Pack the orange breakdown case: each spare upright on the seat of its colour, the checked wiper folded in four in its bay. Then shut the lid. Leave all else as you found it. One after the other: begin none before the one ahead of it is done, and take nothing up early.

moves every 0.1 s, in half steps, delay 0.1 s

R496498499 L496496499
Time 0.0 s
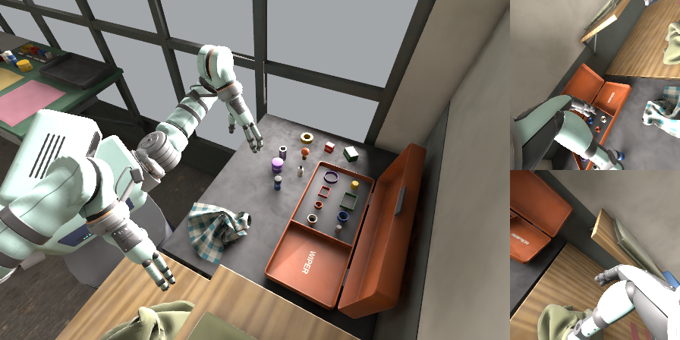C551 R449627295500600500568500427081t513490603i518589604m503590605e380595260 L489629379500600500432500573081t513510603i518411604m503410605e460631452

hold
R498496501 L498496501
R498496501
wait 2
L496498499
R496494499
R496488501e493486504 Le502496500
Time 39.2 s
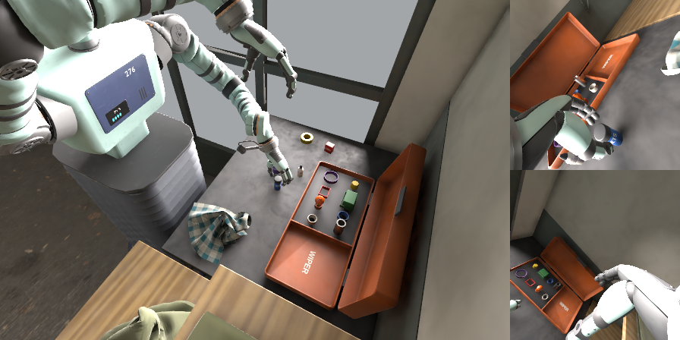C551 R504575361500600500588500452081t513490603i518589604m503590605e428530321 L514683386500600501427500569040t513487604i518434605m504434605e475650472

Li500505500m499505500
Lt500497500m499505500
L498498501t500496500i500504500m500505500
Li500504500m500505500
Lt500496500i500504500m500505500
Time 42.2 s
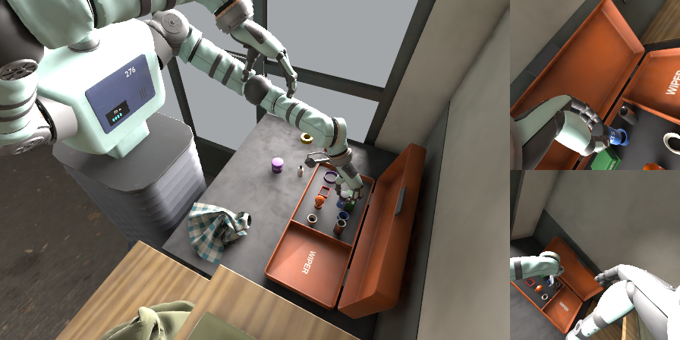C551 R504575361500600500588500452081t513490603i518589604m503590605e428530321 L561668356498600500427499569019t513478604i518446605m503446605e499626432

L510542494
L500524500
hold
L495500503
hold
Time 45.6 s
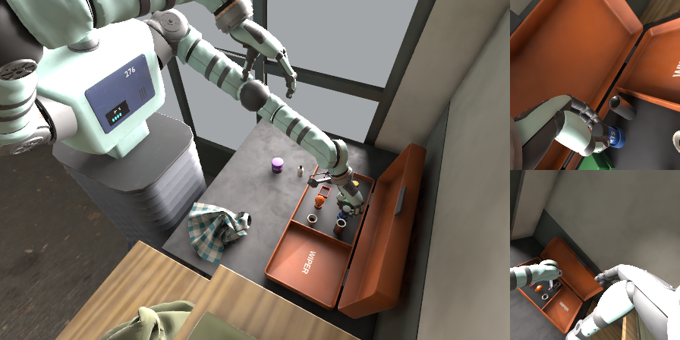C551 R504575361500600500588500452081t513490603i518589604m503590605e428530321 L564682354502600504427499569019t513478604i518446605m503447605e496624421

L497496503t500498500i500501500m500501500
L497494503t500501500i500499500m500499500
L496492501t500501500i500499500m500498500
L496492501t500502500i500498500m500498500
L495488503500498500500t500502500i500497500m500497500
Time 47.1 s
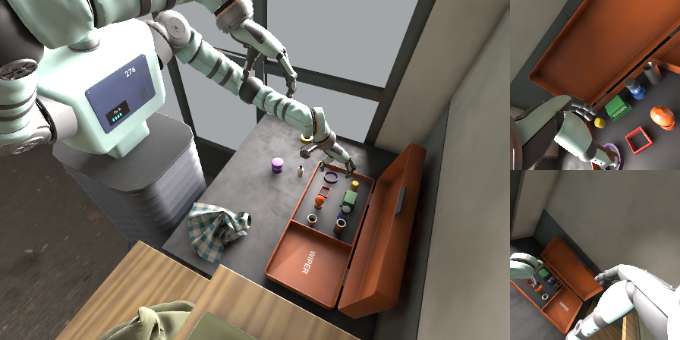C551 R504575361500600500588500452081t513490603i518589604m503590605e428530321 L558672385501600503404500529066t513500605i518422605m503421606e493638449

L480498590500466502500
L480500590500466500500
L481500588500464500500e473518545
L481498588500464500500
L482498588500466500500
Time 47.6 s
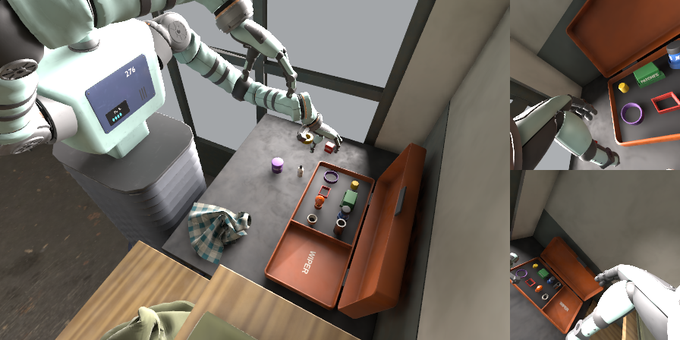C551 R504575361500600500588500452081t513490603i518589604m503590605e428530321 L554672410500600501400500496066t513500605i518422605m503421606e484645463

L482498588500466500500
L481500588500464500500
L481500588500464500500
L481504586500464500500
L483510578500466500500e472508522
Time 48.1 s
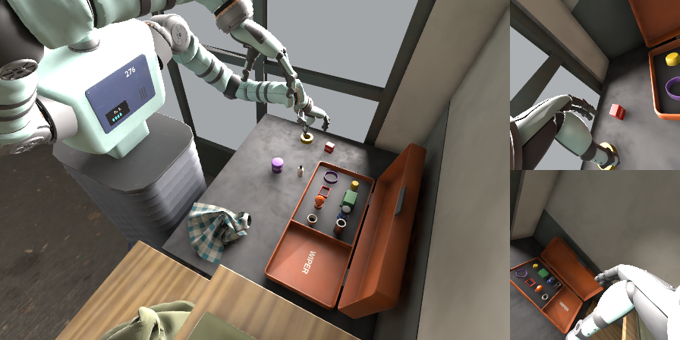C551 R504575361500600500588500452081t513490603i518589604m503590605e428530321 L549672434501600500407501464066t513500605i518422605m503421606e475650473

L487520554500474500500e480504516
L490526531502482500500e488504505
L495518513
L498506501500496500500
hold
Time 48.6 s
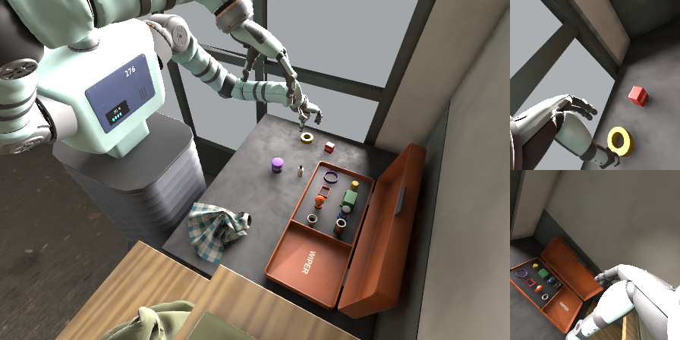C551 R504575361500600500588500452081t513490603i518589604m503590605e428530321 L547677445501600500415500448066t513500605i518422605m503421606e469652477

L498496500500500500500
hold
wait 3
L499496498
L499496496
hold
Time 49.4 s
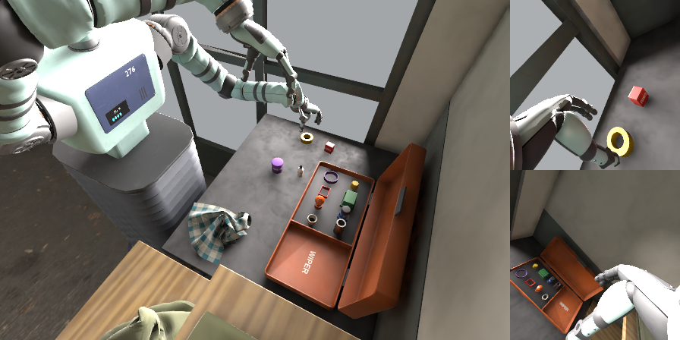C551 R504575361500600500588500452081t513490603i518589604m503590605e428530321 L548677445500600500415500447066t513500605i518422605m503421606e469652477

hold
hold
L496510501t500499500i500501500
L496526501t500496501i500504501m500501500
L496538501t500499500i500503500m500502500
L498544501500502500500m500501500
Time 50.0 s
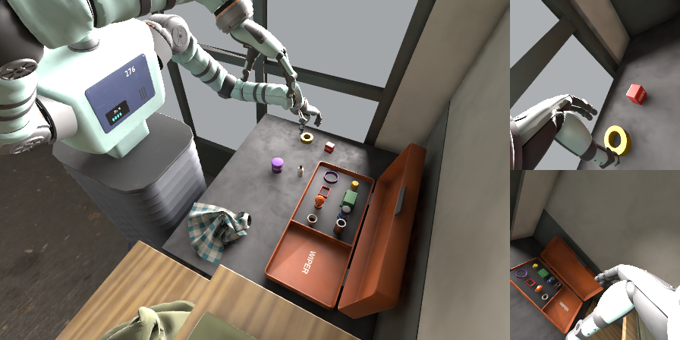C551 R504575361500600500588500452081t513490603i518589604m503590605e428530321 L547681445500600500415500447064t513499605i518423605m503421606e469652477

L498540501t500496500i500503500m500501500
L498534501500500500500t500501500i500499500m500502500
L498524500t500501500i500501500m500501500
L496514499t500496500i500503500m500502500
L496504499t500502500i499500500m500500499
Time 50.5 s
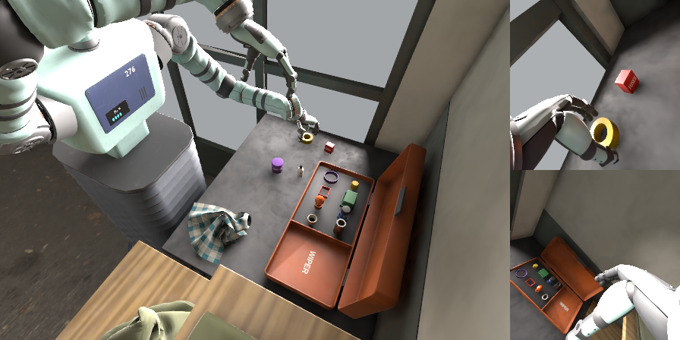C551 R504575361500600500588500452081t513490603i518589604m503590605e428530321 L547692445500600500415500448061t513498605i518425605m503424606e467652478

Lt500497500i500501500m500502500
Lt500501499i500497500m501500500
L498496500m500499500
Li500503500m500503500
L500496500t500495500m500505500
L500496498t500494500i500505500
Lt500494500i500505500m500505500
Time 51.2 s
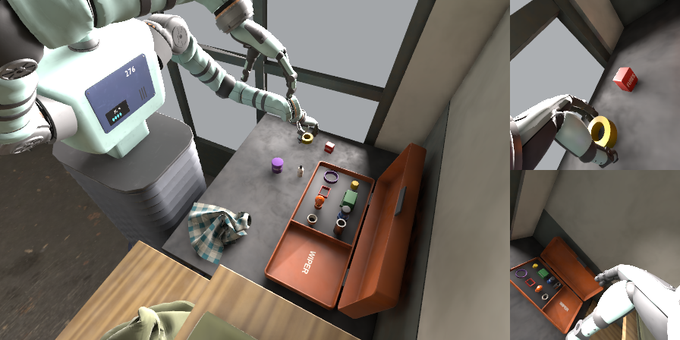C551 R504575361500600500588500452081t513490603i518589604m503590605e428530321 L547693445500600500415500448056t513496604i518428605m504427605e467652478

Lt500495500i500505500m500505500
Lt500495500i500505500m500505500
L498496500500498500500t500495500i500505500m500505500
Lt500501500i500505500m500501500
Lt500497500i500502500
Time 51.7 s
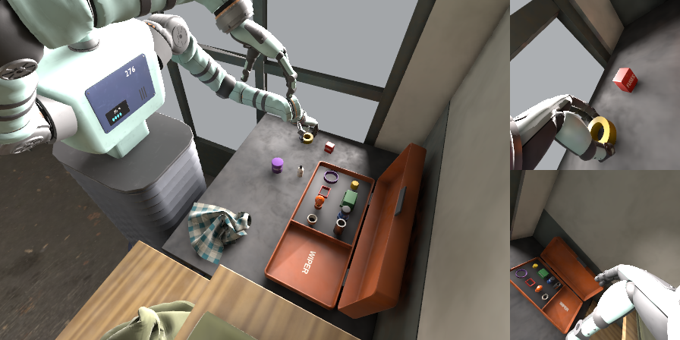C551 R504575361500600500588500452081t513490603i518589604m503590605e428530321 L548693445500600500415500447043t513489604i518434605m504434605e467652478

Lt500491499i500503499m500502499
Lt500487499i500505499m500503499
hold
Lt501488499i499507499m500505499
hold
hold
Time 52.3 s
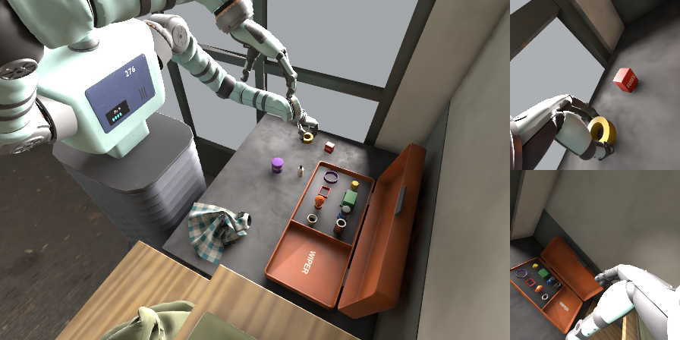C551 R504575361500600500588500452081t513490603i518589604m503590605e428530321 L548693445500600500415500447041t513488605i518435605m503434605e467653478

L496468499500506500500i500508499e508492510
L499442494500514500500
L510434476500524500500
L522440454500530500500
L532460438502534500500
